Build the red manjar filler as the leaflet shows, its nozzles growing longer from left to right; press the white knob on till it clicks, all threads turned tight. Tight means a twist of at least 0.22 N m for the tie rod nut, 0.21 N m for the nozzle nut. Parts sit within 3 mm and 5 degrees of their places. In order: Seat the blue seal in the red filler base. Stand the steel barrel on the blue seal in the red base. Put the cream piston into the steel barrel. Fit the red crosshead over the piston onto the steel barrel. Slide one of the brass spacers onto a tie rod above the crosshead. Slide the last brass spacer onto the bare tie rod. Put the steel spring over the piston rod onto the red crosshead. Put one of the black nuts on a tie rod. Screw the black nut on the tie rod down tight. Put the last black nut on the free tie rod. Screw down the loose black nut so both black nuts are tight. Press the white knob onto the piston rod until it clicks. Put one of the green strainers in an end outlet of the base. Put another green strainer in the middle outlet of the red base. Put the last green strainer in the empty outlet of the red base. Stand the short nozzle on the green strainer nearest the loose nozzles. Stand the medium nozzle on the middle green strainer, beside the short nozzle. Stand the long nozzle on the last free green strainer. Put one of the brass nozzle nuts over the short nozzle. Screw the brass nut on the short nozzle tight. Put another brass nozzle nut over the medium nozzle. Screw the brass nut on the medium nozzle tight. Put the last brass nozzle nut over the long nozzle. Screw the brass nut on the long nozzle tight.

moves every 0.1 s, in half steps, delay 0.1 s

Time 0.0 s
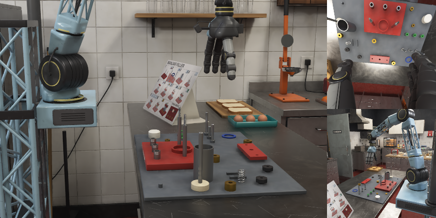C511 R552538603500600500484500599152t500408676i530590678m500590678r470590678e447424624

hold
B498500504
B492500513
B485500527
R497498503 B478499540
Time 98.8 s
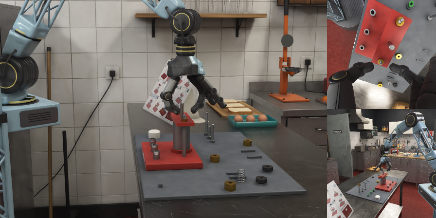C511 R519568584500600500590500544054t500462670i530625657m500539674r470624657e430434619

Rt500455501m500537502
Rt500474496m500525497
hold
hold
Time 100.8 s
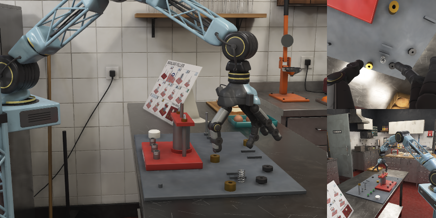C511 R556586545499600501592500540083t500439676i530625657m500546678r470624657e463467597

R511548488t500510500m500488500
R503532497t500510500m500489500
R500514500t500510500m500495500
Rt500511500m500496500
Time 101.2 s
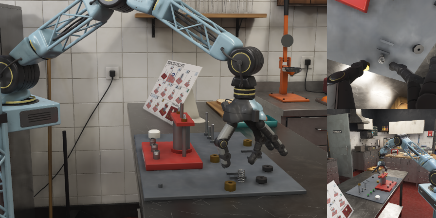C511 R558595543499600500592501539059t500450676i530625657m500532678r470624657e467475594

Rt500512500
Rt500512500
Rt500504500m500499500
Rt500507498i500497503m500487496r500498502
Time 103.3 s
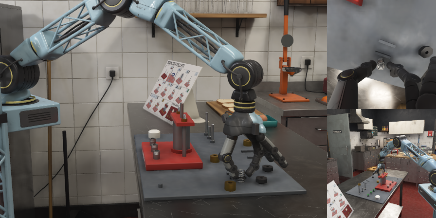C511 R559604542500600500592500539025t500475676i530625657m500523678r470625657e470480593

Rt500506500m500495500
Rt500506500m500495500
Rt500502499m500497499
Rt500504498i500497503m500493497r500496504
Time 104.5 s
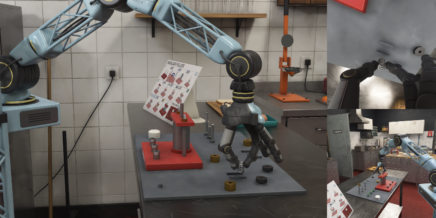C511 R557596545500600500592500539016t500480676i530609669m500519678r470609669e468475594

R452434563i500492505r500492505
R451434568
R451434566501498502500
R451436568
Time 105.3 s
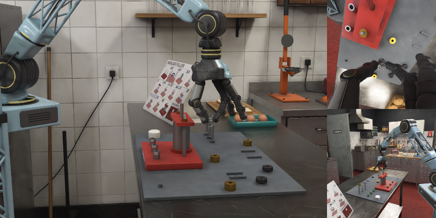C511 R537568572501600500591499541016t500480676i530600675m500519678r470600675e444445612

R451436568501498502500
R451434568501498502500
R451434568
R451436568501498502500
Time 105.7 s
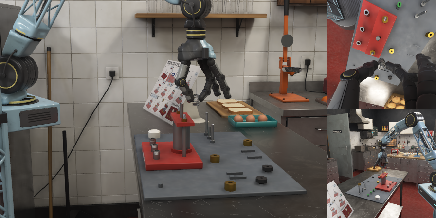C511 R527554586501600499590499543016t500480676i530599675m500519678r470600675e430434620

R456454562
R466486548
R479514531
R492526513
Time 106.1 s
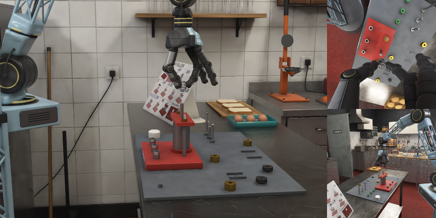C511 R518547598501600499590500543016t500480676i530599675m500519678r470600675e417428625

R499522503501498502500
hold
hold
hold
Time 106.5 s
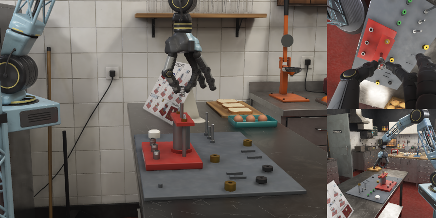C511 R518551599500600500590500544016t500480676i530599675m500519678r470600675e418428625

hold
hold
R500508500
R499518498
R499524498
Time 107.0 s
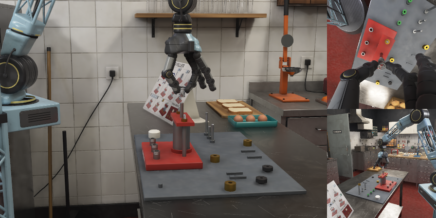C511 R518552599500600500590500544016t500480676i530599675m500519678r470600675e419428625

R497524499
R498520501
R500520500
R500530500
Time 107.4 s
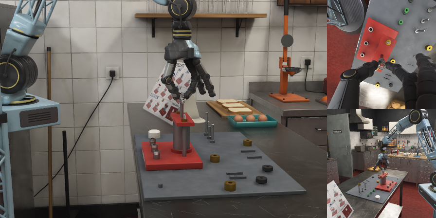C511 R517557599500600500590501544016t500480676i530599675m500519678r470600675e421429625

R500542500
R500546500
R500542500
R500528500
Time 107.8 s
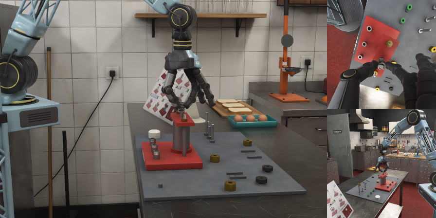C511 R517566599499600500590501544016t500480676i530599675m500519678r470600675e425431625

R500516500
R500508500
hold
hold
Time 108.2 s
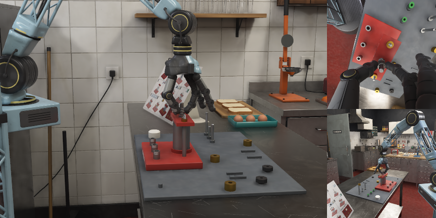C511 R518569599500600500590501544016t500480676i530599675m500519678r470600675e427432624

Rt500504499m500493498
Rt500502499m500497499
Rt500499500m500501500
hold
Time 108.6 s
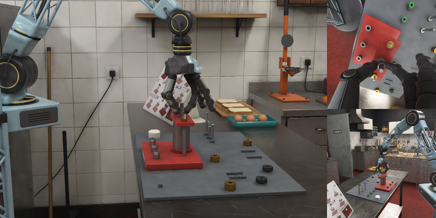C511 R517569599500600500590500544017t500479676i530599675m500519678r470600675e427432624

Rt500499500m500501500
Rt500499500m500501500
Rt500497500m500503500
Rt500493500i500508495m500506500r500508495
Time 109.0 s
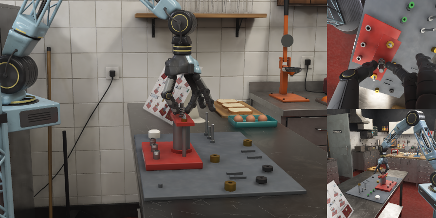C511 R518569599500600500590500544020t500478676i530599675m500521678r470600675e427432624

Rt500490500i500514491m500509500r500514491
Rt500489500i500518488m500510500r500519487
Ri500515490m500507500
Rt500496500i500512491r500512491
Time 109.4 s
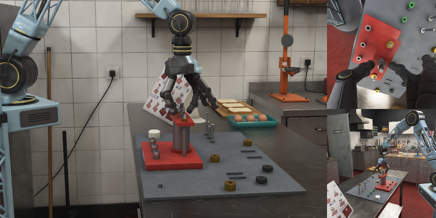C511 R518569599500600500590500544039t500468676i530614666m500530678r470615665e427432624

Ri500507494r500507494
Ri500504496r500505496
Ri500504497
R498498501i500504496
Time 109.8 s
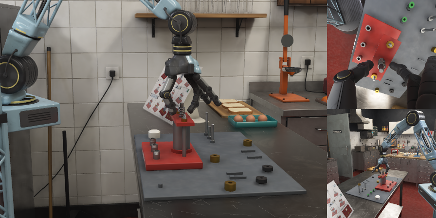C511 R518569599500600500590500544043t500466676i530621660m500533678r470624658e427432624

R498496501
R500486500i500502498
R504474499
R519460489500492500500
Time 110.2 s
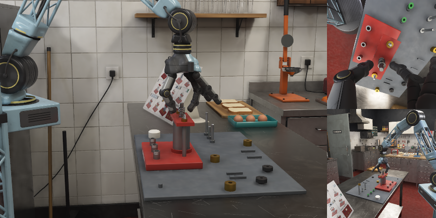C511 R518567599500600500590500544044t500466676i530625656m500533678r470624657e426432624

R539458478500484500500
R564488465500474500500
R582524457500466500500
R594542453500462500500
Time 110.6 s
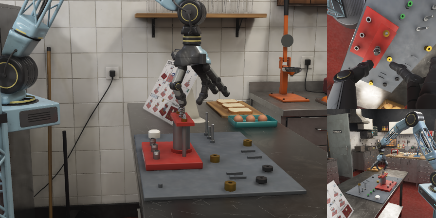C511 R527562593500600500582500557044t500466676i530625656m500533678r470624657e429434622

R593544451500460500500
R591542452499460498500
R591544452499462498500
R592544453499462498500
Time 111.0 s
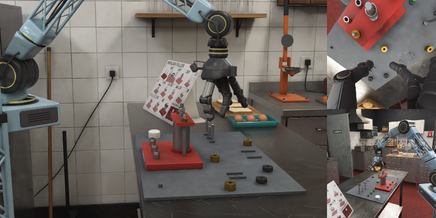C511 R547571583499600500563501578044t500466676i530625656m500533678r470624657e447447614

R591542452499462498500
R592542453501462497500
R591544452499462498500
R586544454499464498500
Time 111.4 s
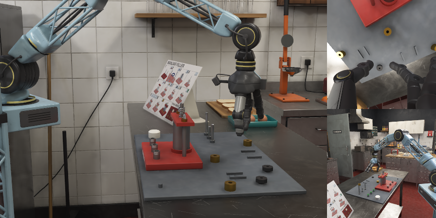C511 R567580572499600500538500592044t500466676i530625656m500533678r470624657e463464604

R579546460499466498500
R559558469499474496500
R538574483499484496500
R517566494
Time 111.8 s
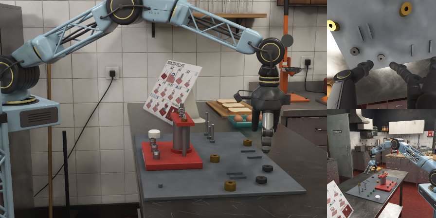C511 R581592564499600500517500599044t500466676i530625656m500533678r470624657e475486596

R506544500
R500522500
hold
hold
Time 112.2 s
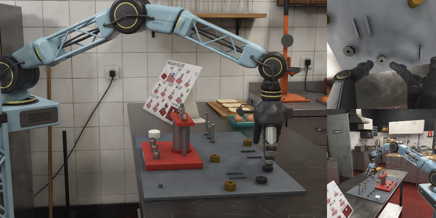C511 R583600564500600500516500599044t500466676i530625656m500533678r470624657e478493595

hold
hold
R501506502
R501516502
R501526502
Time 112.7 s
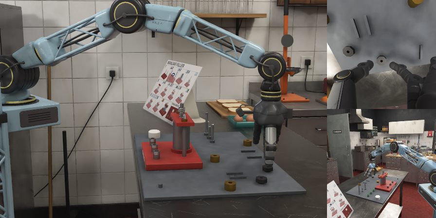C511 R583600564500600500516500599044t500466676i530625656m500533678r470624657e478493595

R501530502
R498524501
R498514501
hold
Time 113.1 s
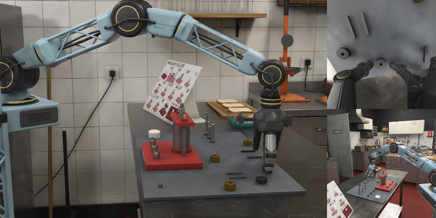C511 R583606564500600500516500599044t500466676i530625656m500533678r470624657e479495595

hold
hold
Rt500504500m500496500
R500500500t500506500m500494500
hold
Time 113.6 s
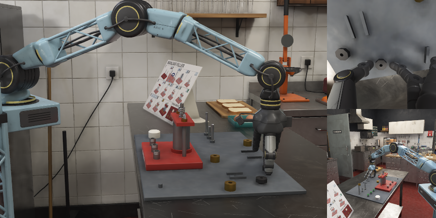C511 R583607564500600500516500599041t500467676i530625656m500531678r470624657e479495595

Rt500506500m500494500
Rt500506500m500494500
Rt500506500m500494500
Rt500501499m500498499
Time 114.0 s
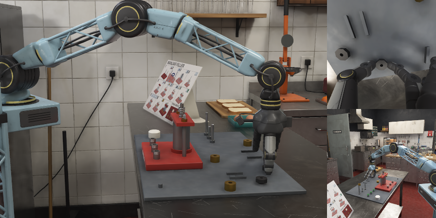C511 R583607564500600500516500599029t500473676i530625656m500525679r470624657e479496595

Rt500507497i500496503m500487495r500498501
Rt500514494i500493506m500477490r500495505
Rt500520492i500493506m500471487r500493506
R500492500t500519493i500492506m500472488r500492506
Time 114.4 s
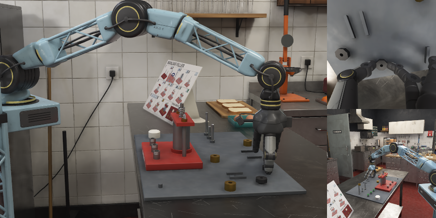C511 R583607564500600500516500599026t500474675i530621660m500523677r470621660e479496595

R500482500i500492506r500492506
R493464505500502500500i500492506r500492506
R483448512500506500500i500492505r500492505
R465440527500512500500i500492505r500492505
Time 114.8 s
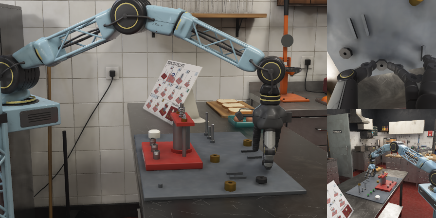C511 R582602565500600500517500599025t500475675i530612667m500523677r470612667e478493595

R445438542500520500500i500492505r500492505
R431440551501526502500i500492505r500492505
R427440553501528502500i500492504r500492504
R427444553501528502500
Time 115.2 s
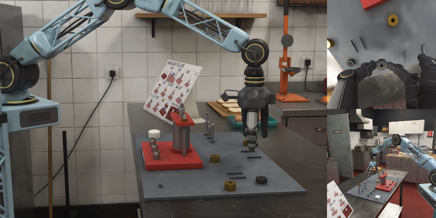C511 R570589574500600499532500595025t500475675i530602673m500523677r470602673e469475601

R427444553501528502500i500495502
R427442553501528502500i500496502r500497501
R429442552503528501500
R429442552503526501500
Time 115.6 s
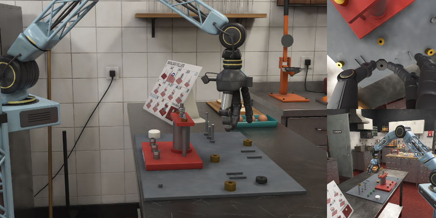C511 R555577585501600499551500586025t500475675i530596676m500523677r470597675e456456610

R429442552501526502500
R430442554501528502500
R428442555501528502500
R427442553501528502500
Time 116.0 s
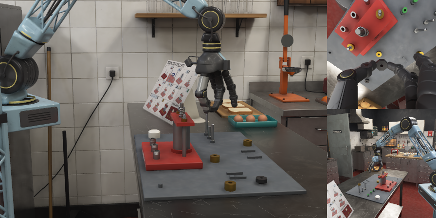C511 R540565596501600500567499574025t500475675i530594676m500523677r470596676e442442618

R429442552501526504500
R430444554501526504500
R429446552501528502500
R437472545501524502500
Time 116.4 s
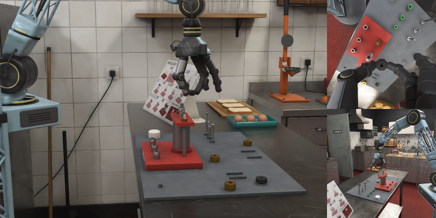C511 R524553608501600500581500559025t500475675i530594676m500523677r470596676e425431626

R456516532501516502500
R479546518501510502500
R494544506
R498524501
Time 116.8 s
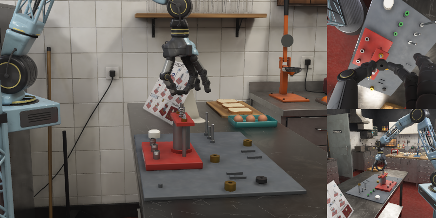C511 R516556614500600500587500550025t500475675i530594676m500523677r470596676e417428629

R500510500
hold
hold
hold
hold
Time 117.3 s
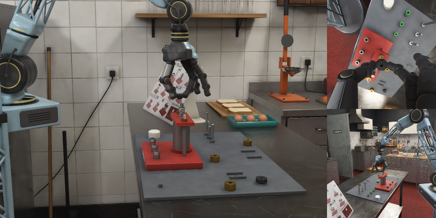C511 R516559614500600500587500550025t500475675i530594676m500523677r470596676e419428629

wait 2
R498512501
R497524499
R499534498
R499534498
